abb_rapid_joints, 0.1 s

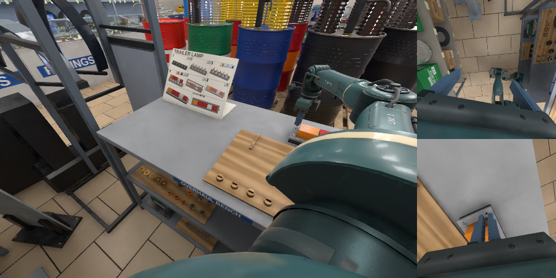R joints 60 85 -66 44 -89 85 -47, 301 -752 63, -1 -1 -100, 10 -100 1, 8. L joints 143 61 -114 92 117 -112 31, 401 361 356, 0 -1 -100, 0 -100 1, 110. Torso joints 299. Base. Head -40 40. Camera 94 -55 476, 58 -49 -65, -64 -77 0
T_ROB_R: MoveAbsJ [60.2,85.0,-65.6,43.8,-88.5,84.5,-47.5], vmax, fine, tool0;
T_ROB_R: g_MoveTo 7.7;
T_ROB_L: MoveAbsJ [143.4,60.7,-114.4,92.3,116.9,-111.7,31.3], vmax, fine, tool0;
T_ROB_L: g_MoveTo 110.0;
Set_torso [298.9];
Set_base [0.0,0.0,0.0];
Set_head [-40.1,40.2];

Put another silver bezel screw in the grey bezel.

T_ROB_R: MoveAbsJ [59.5,84.4,-65.9,43.1,-88.0,83.6,-47.7], vmax, fine, tool0;
T_ROB_R: g_MoveTo 0.0;
Set_base [-0.1,0.0,0.0];
Set_head [-40.0,40.2];
